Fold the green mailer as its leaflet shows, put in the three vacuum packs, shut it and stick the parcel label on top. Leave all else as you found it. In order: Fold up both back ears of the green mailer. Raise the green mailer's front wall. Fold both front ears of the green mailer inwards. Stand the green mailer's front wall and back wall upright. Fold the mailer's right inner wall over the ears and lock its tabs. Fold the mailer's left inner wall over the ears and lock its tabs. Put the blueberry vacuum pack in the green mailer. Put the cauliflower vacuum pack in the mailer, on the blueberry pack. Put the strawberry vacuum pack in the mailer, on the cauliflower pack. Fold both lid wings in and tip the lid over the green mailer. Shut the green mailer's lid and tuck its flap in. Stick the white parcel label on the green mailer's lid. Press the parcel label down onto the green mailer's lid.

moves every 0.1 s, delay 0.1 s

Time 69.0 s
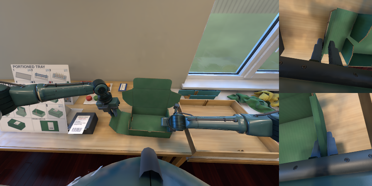C541 R544639337504585552600500493009e608563285 L460623339514599500599486492011e395550297

L455526505
L459535505
L474538503
L495534501
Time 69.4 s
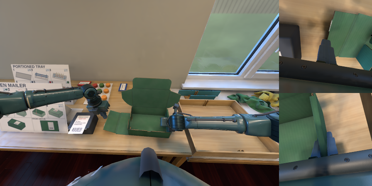C541 R544639337504585553600500492009e608564285 L444634340515599499599485492000e389552290

L504519500
Le503501503
hold
hold
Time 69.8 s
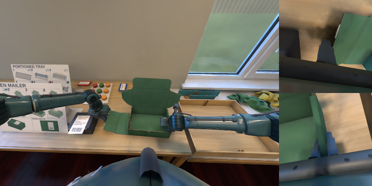C541 R544639337504585553600500492009e607564285 L444641340514599499599486492000e390556291

R500501501500500500500
hold
R500500501
hold
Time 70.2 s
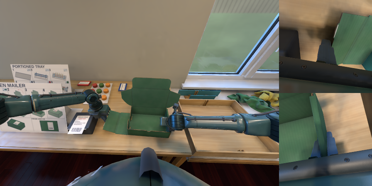C542 R543639336503585552600501492009e607564285 L444641340514599499599486492000e390555291

hold
R503505499 L502499501
R503509499 L504497502
R503509499 L507492501501500499500
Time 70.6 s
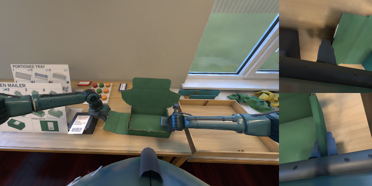C541 R543639337503586552600501492009e607564285 L445640340514599499599486492000e391555291

L508488500502500499514
L509483500502500498500
L510480500502500496524
L513475500504499493500
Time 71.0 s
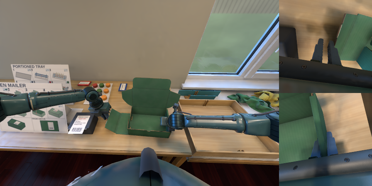C541 R544639337503586550600501492009e607564285 L448635341516599502598484492017e390554291

L516471499507498490520
L522469499508498488500
L527471499508497488520
L532476499507497487500
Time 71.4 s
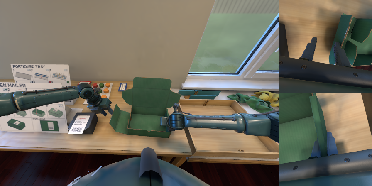C541 R543639337503586551600501492009e607564285 L455623340530595512595471492046e385551286

L535483499507497487518e499499499
L536490499508496487500
L537495499508496487500
L537500498507496489500
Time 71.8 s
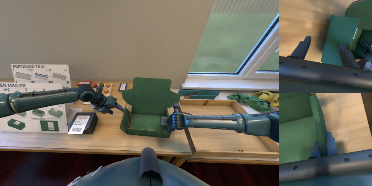C541 R543639337503586550600501492009e607564285 L469616340545586525589455493068e385551285

L537504498507495491500
L534510499507495495500
L530516500507495498500
L524520500507496499500
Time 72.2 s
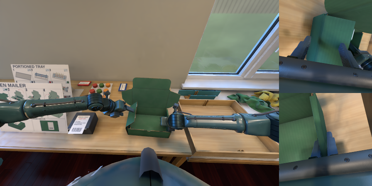C541 R543639337503586550600501492009e607564285 L484619340552577537584447493068e389558288

L518523499507496500500
L511523499507496506500e516521505
L507521500507497512484
L503516501505498519500
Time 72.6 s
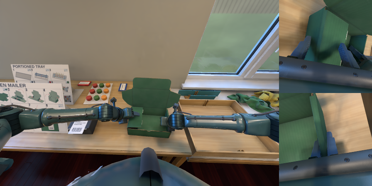C541 R544639337503586550600501492009e607564285 L491627339546575547587451493068e395568291

L501513500503499524468
L500510500502501524500
L499508499501501522490
L497506499500501518490e524495516
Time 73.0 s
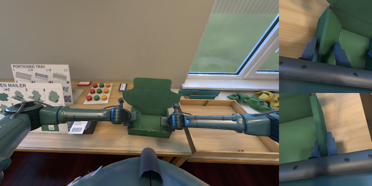C541 R544639336504586550600500491009e607564285 L489631340519583553598482492039e406570298

L493506500500501515468
L491505501500501509500
L491505501
L492504501
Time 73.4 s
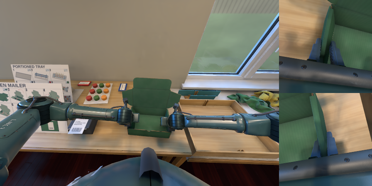C541 R544639336504586550600500492009e607564285 L487632340505584554600500492019e412568302

L491505501
L491506501
hold
hold
